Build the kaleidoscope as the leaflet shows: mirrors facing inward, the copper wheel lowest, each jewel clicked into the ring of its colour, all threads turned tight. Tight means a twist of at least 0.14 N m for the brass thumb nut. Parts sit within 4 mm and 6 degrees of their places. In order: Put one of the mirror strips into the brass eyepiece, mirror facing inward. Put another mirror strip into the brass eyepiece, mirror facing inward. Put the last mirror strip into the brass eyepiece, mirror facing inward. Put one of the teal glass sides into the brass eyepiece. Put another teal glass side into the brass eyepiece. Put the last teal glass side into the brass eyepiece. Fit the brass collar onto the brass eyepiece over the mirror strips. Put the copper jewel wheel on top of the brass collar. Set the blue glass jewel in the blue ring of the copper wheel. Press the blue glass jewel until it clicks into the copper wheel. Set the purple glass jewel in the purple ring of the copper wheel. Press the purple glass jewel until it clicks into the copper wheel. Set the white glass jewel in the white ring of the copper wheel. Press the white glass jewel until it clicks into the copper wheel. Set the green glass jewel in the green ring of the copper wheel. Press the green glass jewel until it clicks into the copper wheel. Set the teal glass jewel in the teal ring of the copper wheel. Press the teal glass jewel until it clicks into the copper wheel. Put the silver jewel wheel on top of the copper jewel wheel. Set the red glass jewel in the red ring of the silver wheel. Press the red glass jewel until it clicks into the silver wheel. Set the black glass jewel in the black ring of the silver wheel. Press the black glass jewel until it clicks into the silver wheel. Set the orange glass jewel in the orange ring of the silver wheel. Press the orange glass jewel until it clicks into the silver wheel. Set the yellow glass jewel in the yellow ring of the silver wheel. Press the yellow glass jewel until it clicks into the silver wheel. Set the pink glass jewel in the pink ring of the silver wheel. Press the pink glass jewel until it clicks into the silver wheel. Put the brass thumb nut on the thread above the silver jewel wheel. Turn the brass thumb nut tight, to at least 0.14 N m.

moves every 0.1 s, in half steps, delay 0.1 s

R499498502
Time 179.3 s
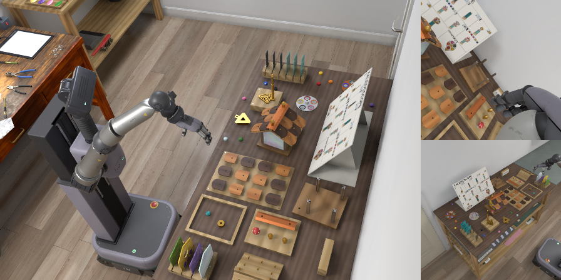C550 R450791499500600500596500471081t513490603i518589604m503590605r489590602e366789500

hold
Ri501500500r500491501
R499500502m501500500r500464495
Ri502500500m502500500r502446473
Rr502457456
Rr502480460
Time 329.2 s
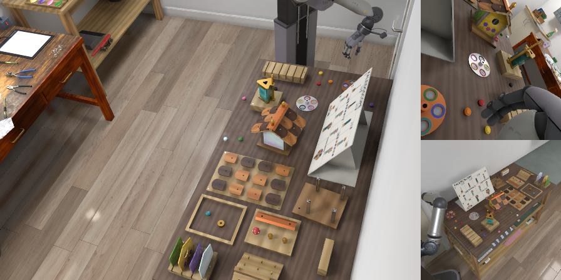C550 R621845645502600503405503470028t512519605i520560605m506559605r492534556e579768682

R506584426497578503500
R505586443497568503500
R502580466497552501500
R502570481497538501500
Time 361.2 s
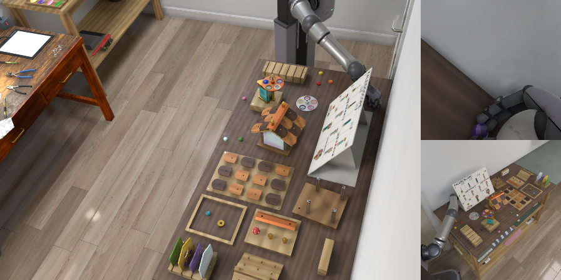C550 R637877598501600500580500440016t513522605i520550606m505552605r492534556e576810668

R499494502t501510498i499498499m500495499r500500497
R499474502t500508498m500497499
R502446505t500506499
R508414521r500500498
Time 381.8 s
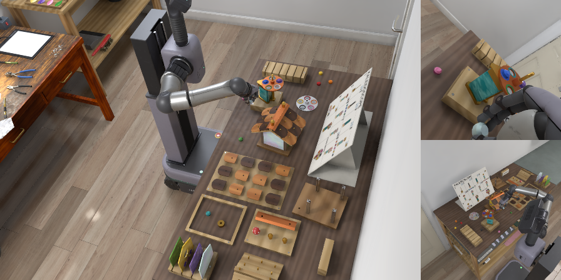C550 R504840590499600499566501575014t513525604i520551606m505551606r492536547e421800562

R617480582502560496500
R606488573499550497500
R586504557499538497500
R564520543499528497500
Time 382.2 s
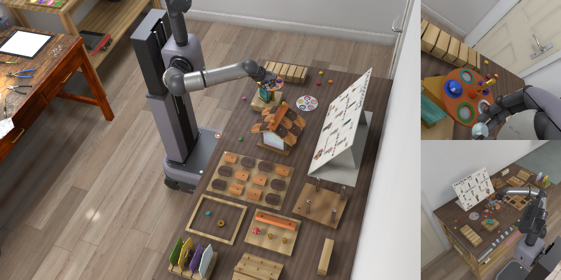C550 R522837602499600500586501551014t513525604i520551606m505551606r492536547e431789570

R539520526
R517512512
hold
hold
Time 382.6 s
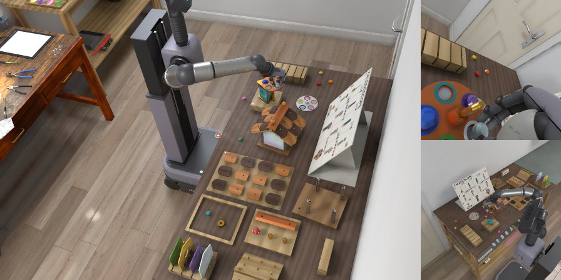C550 R531840607500600500592500540014t513525604i520551606m505551606r492536547e439785576

hold
R498502504e501506494
R498504504
R498508504
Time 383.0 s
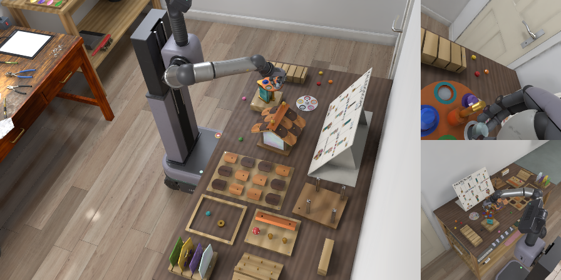C550 R530840607500600500592500540014t513525604i520551606m505551606r492536547e439786576

R499508502
hold
hold
hold
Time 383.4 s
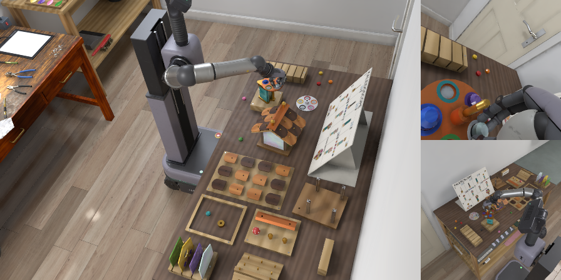C550 R530841607500600500592500540014t513525604i520551606m505551606r492536547e439786576

hold
hold
R499500502t501504499i500498499m500498499
Rt500499500i500499500m500499500
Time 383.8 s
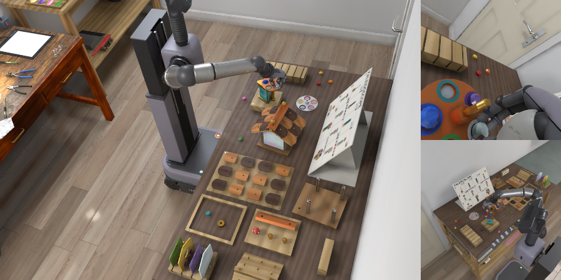C550 R530841607500600500592500540014t513525604i520551606m505551606r492536547e439786576

Rt500498500i500502500m500502500
R501496503t500498500i500503500m500503500
R501488503t500497500i500504500m500504500
R502480505t500495500i500508500m500507500r500499502
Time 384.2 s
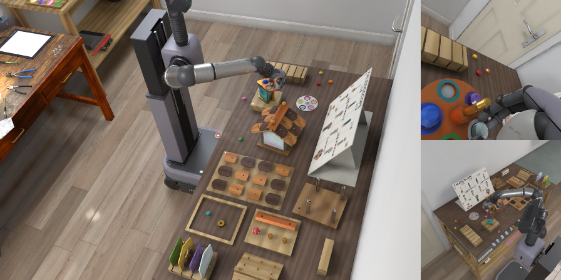C550 R530841607500600500592500540020t513522605i521554606m505554606r492536547e439786576

R509478508t500497500r500499504
R518482510i499504500r500498505
R523490512r500499505
R522498510r500499504
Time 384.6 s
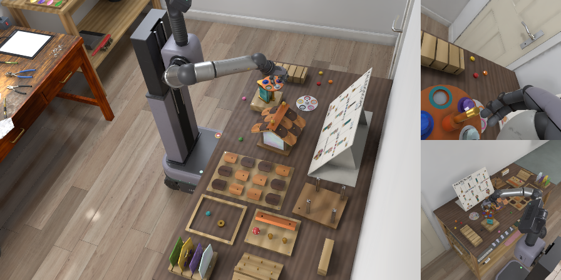C550 R533838608500600500592500540028t513519605i520560606m505560606r492534552e441786577

R516500509
hold
Rr500500501
hold
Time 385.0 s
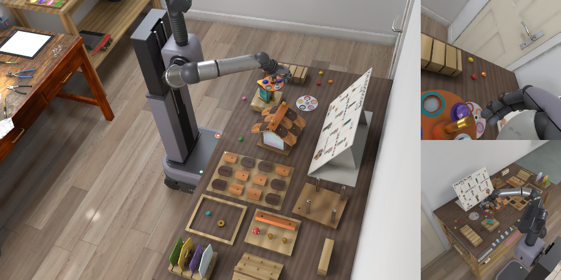C550 R535838609500600500592500540029t513519605i520560606m505560606r492534555e443786578

hold
R499502502
R500506500
R500510500
R500514500
R501516498
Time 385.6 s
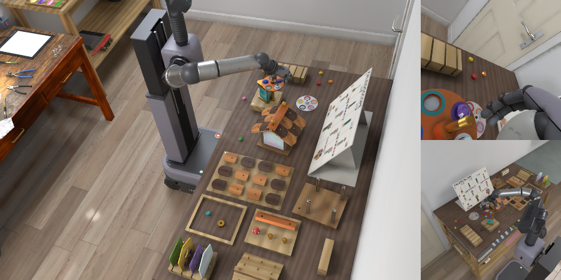C550 R535839609501600500592500540029t513519605i520560606m505560606r492534555e443786578

R503522497
R503526497m500500499
R503530497
hold
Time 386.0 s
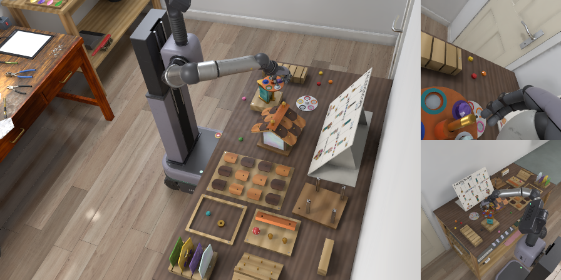C550 R535839609501600500592499540028t513519604i520560606m505560606r492534555e444786578

hold
Rt499499501
hold
hold
R503498497t499498501
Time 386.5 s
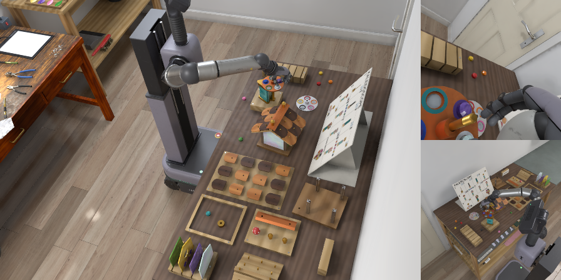C550 R535840609501600500592500540027t513520604i520560606m505560605r492534555e444787578

R495472491502498501500
R469460467500490500500
R436458441501482498500
R406478421501472498500
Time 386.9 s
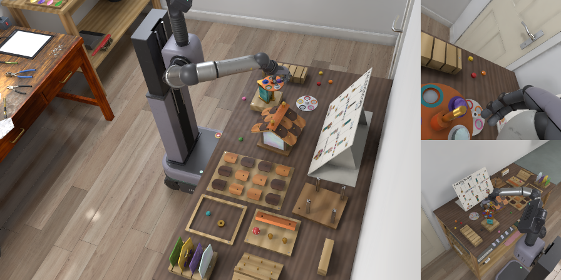C550 R531835604500600500590500544029t512518605i520560606m505560605r492534555e438787575

R395496410500466500500t500501500e408560427
R394510408500462500500
R394514408499458502500
R393520410499456502500
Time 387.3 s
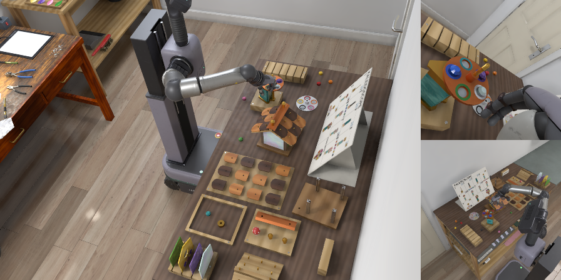C550 R515835590501600500581499559029t512519605i520560606m505560605r492534555e426795565

R393528410499456502500
R399544412500456500500
R405562417499456502500
R418582429499458502500
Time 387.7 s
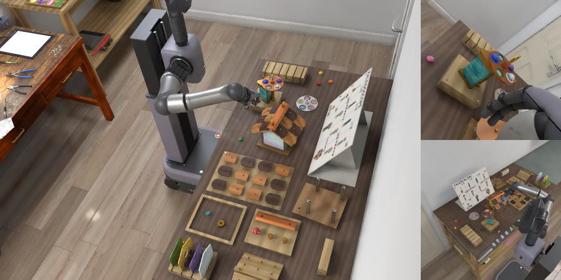C550 R497841574501600500563499577028t512519605i520560606m505560605r492534555e413807559

R430598441499462502500
R450604459499468502500
R466600472499474502500
R482588486499480502500
